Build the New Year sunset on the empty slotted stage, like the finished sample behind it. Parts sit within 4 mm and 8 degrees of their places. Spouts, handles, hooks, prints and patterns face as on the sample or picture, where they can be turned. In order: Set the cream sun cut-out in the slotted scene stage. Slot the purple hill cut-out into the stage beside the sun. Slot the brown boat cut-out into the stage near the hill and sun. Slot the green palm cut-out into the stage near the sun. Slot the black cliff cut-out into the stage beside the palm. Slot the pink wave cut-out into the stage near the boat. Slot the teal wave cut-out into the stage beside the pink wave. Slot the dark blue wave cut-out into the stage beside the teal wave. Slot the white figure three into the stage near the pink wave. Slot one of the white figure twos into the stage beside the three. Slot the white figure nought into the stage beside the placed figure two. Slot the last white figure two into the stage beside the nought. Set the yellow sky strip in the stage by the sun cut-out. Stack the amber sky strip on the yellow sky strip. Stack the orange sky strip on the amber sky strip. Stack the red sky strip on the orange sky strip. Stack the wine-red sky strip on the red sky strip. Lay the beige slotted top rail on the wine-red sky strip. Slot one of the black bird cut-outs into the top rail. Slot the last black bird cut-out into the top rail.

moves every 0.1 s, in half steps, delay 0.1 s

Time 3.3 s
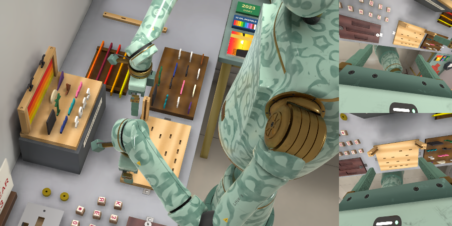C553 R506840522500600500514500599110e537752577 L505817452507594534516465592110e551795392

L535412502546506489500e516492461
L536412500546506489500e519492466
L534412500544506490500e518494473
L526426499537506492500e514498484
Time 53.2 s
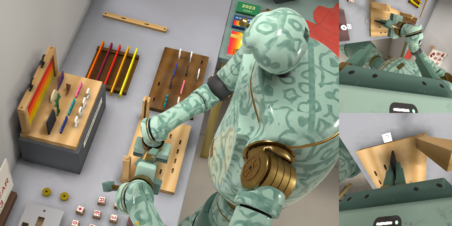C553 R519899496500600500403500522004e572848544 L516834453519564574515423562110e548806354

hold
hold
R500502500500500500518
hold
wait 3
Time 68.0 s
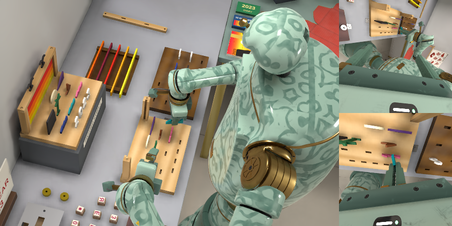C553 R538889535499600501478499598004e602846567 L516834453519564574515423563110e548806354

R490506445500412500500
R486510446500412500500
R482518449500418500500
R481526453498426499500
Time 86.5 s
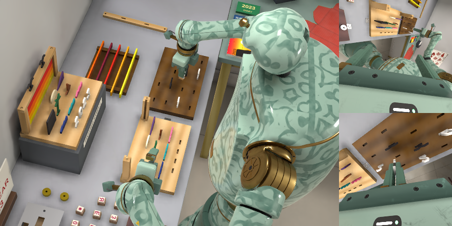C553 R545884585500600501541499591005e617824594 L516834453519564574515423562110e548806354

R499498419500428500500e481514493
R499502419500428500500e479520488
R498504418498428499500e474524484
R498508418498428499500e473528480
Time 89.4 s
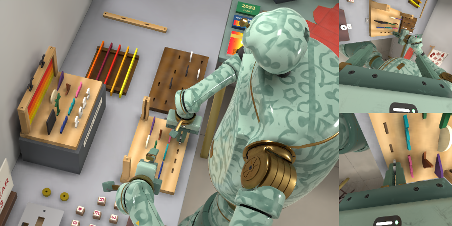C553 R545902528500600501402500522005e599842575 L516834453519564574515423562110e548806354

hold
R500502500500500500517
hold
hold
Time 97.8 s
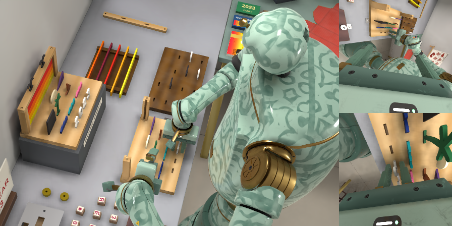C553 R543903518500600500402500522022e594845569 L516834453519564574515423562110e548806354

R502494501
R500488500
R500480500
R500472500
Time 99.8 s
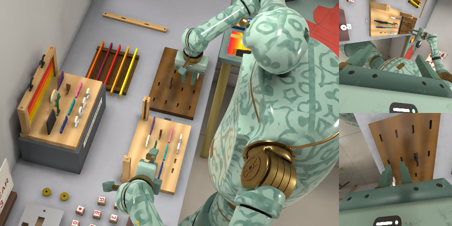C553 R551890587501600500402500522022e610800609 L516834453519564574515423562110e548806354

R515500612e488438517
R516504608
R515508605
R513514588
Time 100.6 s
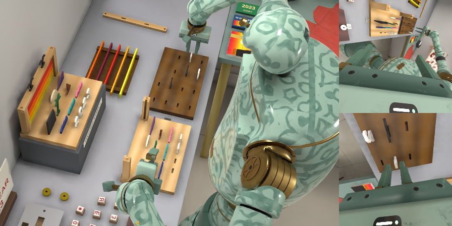C553 R556895626500600500402500522022e610794611 L516834453519564574515423562110e548806354

R499534497
R501522498
hold
hold
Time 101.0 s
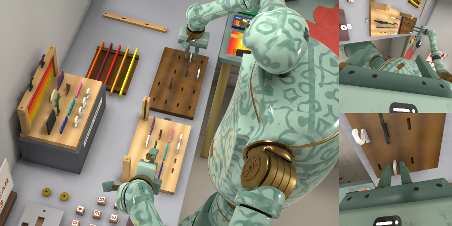C553 R556902626501600500402501522022e610803608 L516834453519564574515423563110e548806354

hold
R500500500500500500478
hold
hold
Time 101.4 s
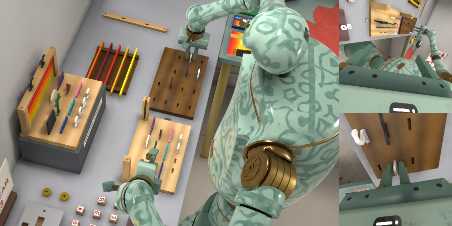C553 R556902626501600500402501522004e610803608 L516834453519564574515423562110e548806354

hold
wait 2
R500486500
R498472499
R497458490
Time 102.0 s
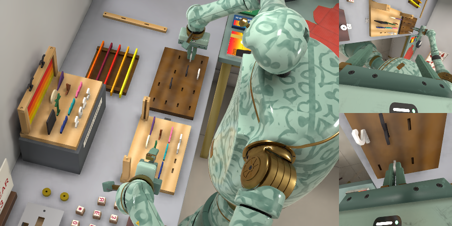C553 R556901626500600500402500522005e610802609 L516834453519564574515423562110e548806354

R491448478
R482444449
R473446422
R469452404
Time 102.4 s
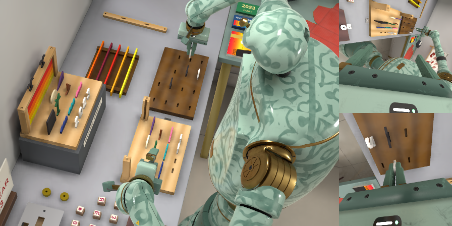C553 R554891620500600501402500522005e608789613 L516834453519564574515423562110e548806354

R469460397e503508499
R472466394e514546490
R475474393e512568485
R475480393e503580480
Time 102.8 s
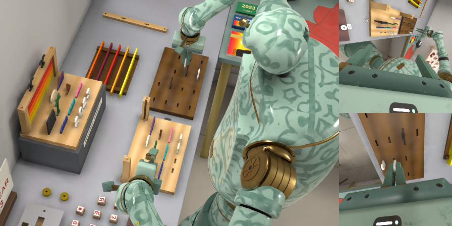C553 R548882598501600501402501522005e607788613 L516834453519564574515423562110e548806354

R475482391e488584474
R478484390e477584470
R480488391e468584465
R483492388e460584458
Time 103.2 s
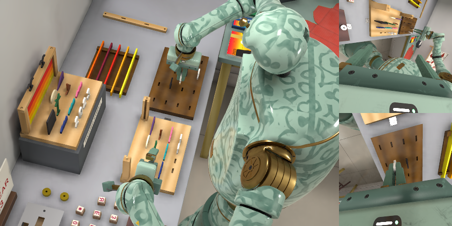C553 R543878574500600501402500522005e604806608 L516834453519564574515423563110e548806354

R486494386e454580451
R489498390e449574446
R491504388e448570439
R494510387e448566432
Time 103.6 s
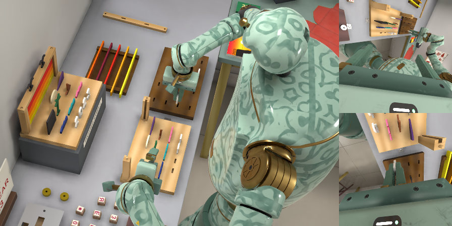C553 R540877550500600501402500522005e594824597 L516834453519564574515423563110e548806354

R498514389e452562425
R499524391
R501534396499500502500
R506550407
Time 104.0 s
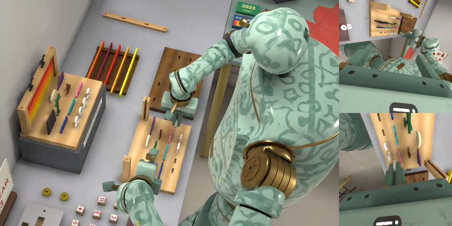C553 R539880526500600501402500522005e584837580 L516834453519564574515423563110e548806354

R507562422
R507560451
R504552478
R502536494
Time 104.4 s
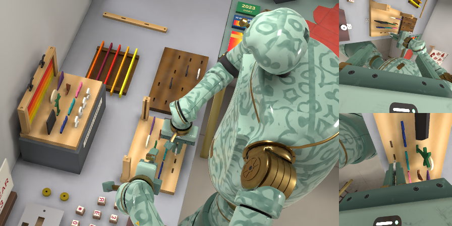C553 R540893509500600501402500522005e583845566 L516834453519564574515423562110e548806354

R502522501
R501512503
R501506503
hold
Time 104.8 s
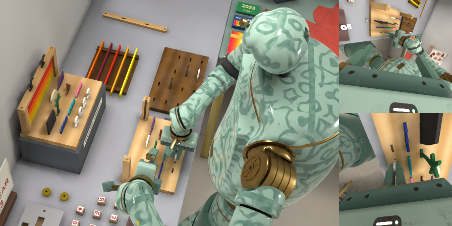C553 R540898508500600500402500522005e584845566 L516834453519564574515423562110e548806354

hold
hold
R500502500
R500506500
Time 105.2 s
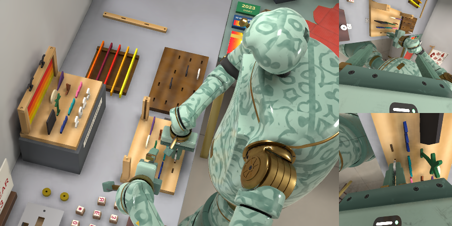C553 R540899508500600500402500522005e584845566 L516834453519564574515423562110e548806354

R501508498
R503508499
R502510501
R502512501
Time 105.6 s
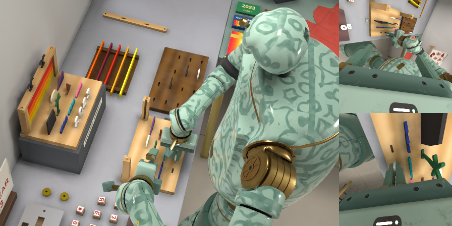C553 R541901508500600500402500522005e584845566 L516834453519564574515423562110e548806354

R500510500
R500508500
R500506500
hold
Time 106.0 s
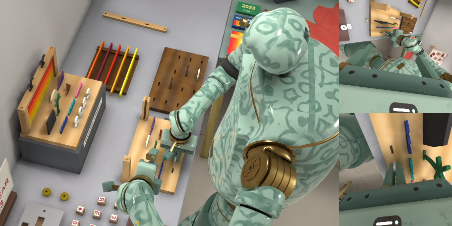C553 R541903508500600500402500522005e584846565 L516834453519564574515423562110e548806354

hold
R500502500501500498517
hold
hold
hold
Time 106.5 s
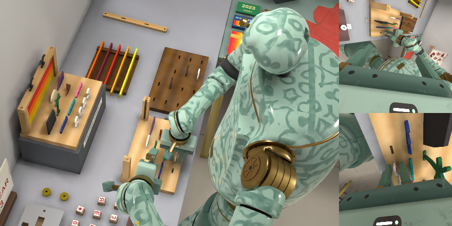C553 R541903508501600501402500522022e584846565 L516834453519564574515423562110e548806354

hold
R500494500
R500486500
R500480500
R501472503
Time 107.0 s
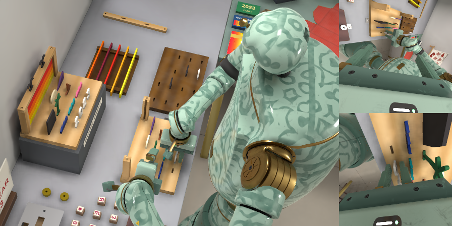C553 R541902508501600501402500522022e584846565 L516834453519564574515423562110e548806354

R501460503
R505458517e509496512
R510466542
R518478568
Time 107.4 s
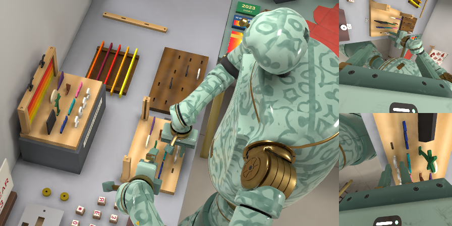C553 R541894510500600501402500522022e584845567 L516834453519564574515423562110e548806354

R524486594
R526492609
R528496612
R528498610
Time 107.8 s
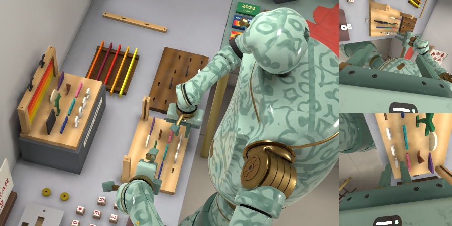C553 R545890529500600501402500522022e592836583 L516834453519564574515423562110e548806354

R528498610
R526498611
R526498611
R528500610
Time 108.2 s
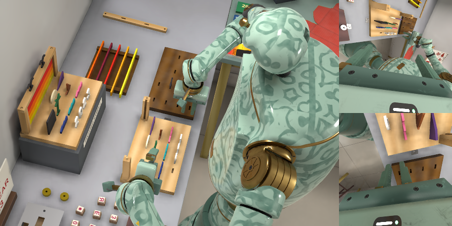C553 R551890553501600501402500522022e601818601 L516834453519564574515423562110e548806354

R528500610
R528500610
R526500609
R525502607
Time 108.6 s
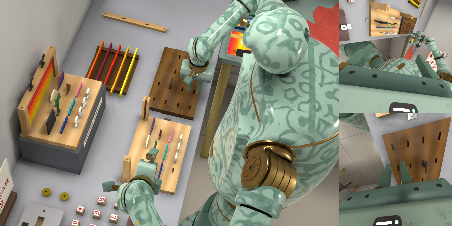C553 R557890577501600501402501522022e605795612 L516834453519564574515423562110e548806354

R526506605499502502500
R522514591
R516522561
R509530533
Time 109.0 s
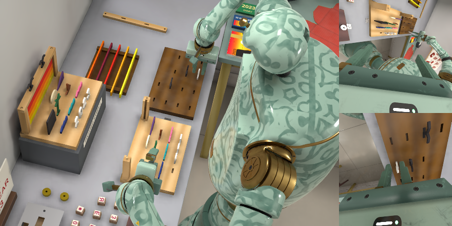C553 R562891600500600500403500522022e603779615 L516834453519564574515423562110e548806354

R504538512
R500538500
R499534497
R500524500
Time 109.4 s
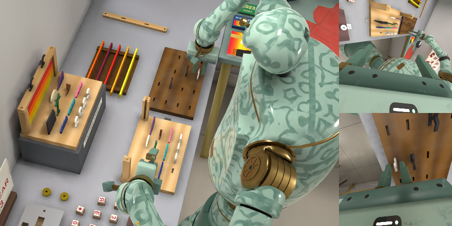C553 R563899604500600500403500522022e605786614 L516834453519564574515423562110e548806354

hold
hold
hold
R500500500500500500478
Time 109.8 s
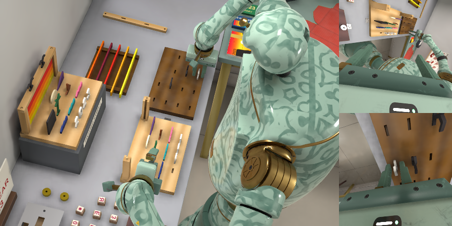C553 R563902604500600500403500522022e606790613 L516834453519564574515423562110e548806354

hold
hold
hold
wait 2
R500486500
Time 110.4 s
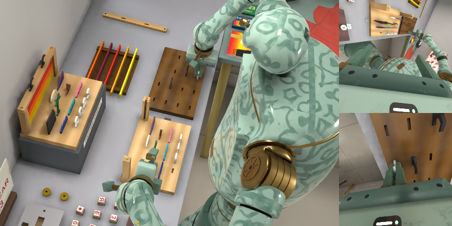C553 R563902604500600500403500522005e606790613 L516834453519564574515423562110e548806354

R499474497
R497470486
R494468470
R487470442
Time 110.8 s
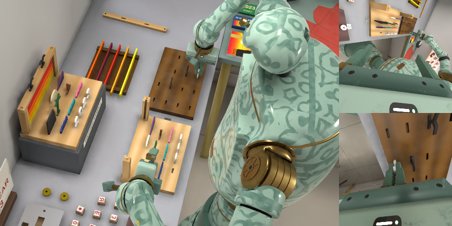C553 R562897602500600500403500522005e605786614 L516834453519564574515423562110e548806354

R480472414
R475476399
R475478393
R475482393e506584477
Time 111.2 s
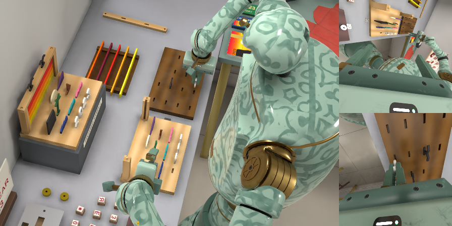C553 R558891583500600501403500522005e605789613 L516834453519564574515423562110e548806354

R473484392e501598467
R474484391
R474484391
R473484392
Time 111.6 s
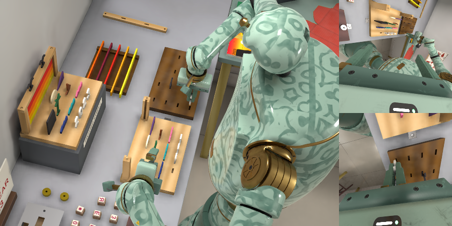C553 R552888559500600500403500522005e605809606 L516834453519564574515423563110e548806354

R473486392
R474486391
R475486391e444580420
R475488391e442570413
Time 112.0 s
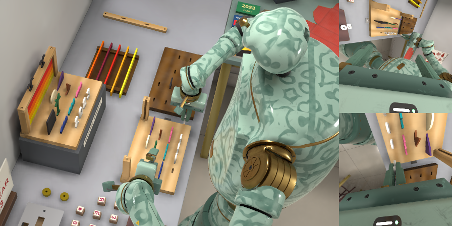C553 R547885535500600500403500522005e595829593 L516834453519564574515423563110e548806354

R475494393e441558411
R473500392e442546407
R474510395e450538408
R479528410
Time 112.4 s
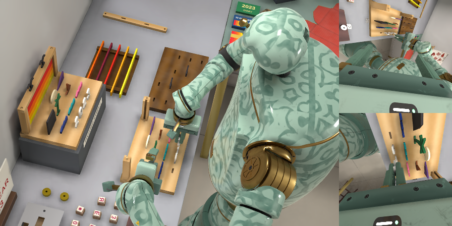C553 R541884512500600501403500522005e582842573 L516834453519564574515423563110e548806354

R487546431
R493552461
R497550484
R499538497
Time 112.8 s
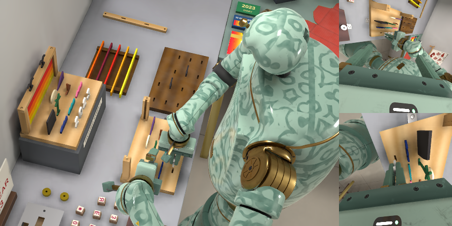C553 R538894499500600501403500522005e577847558 L516834453519564574515423562110e548806354

R501524503
R501512503
R502506501
hold
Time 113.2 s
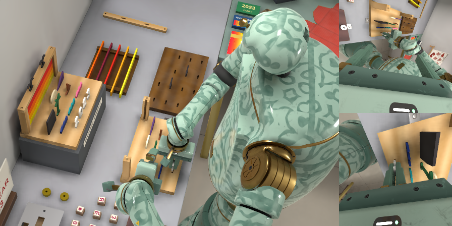C553 R538899499500600500403500522005e578847558 L516834453519564574515423562110e548806354

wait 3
R501502503
R501506503
R500508500
R500508500
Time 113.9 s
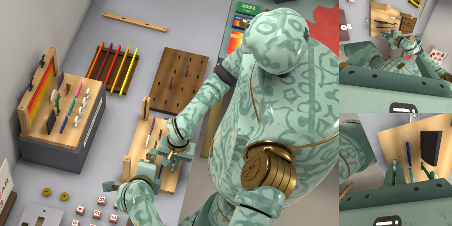C553 R538900499500600500403500522005e578847558 L516834453519564574515423562110e548806354

R500508500
R502510501
R502510501
R500508500
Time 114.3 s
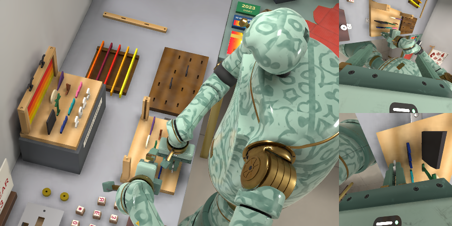C553 R538902499500600500403500522005e578847558 L516834453519564574515423562110e548806354

R500506500
hold
hold
R500502500500500500517
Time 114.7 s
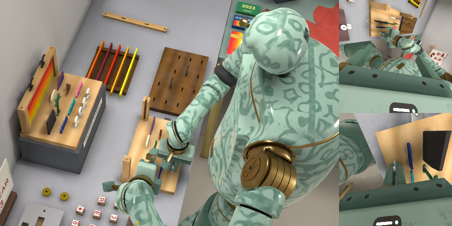C553 R538903499500600500403500522005e579847558 L516834453519564574515423562110e548806354

hold
hold
hold
R500496500 L493498495499502502500
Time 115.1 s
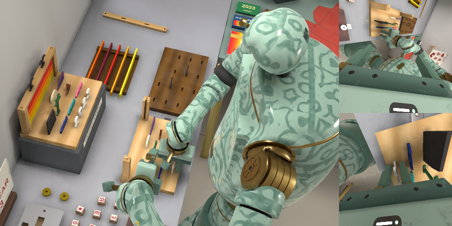C553 R538903499500600500403500522022e579847558 L516834453519564574515423562110e548806354

R500492500 L477498487497508503500
R500488500 L457498478495512502500
R499482502 L437498469490518503500
R499462502 L426498463490520505500
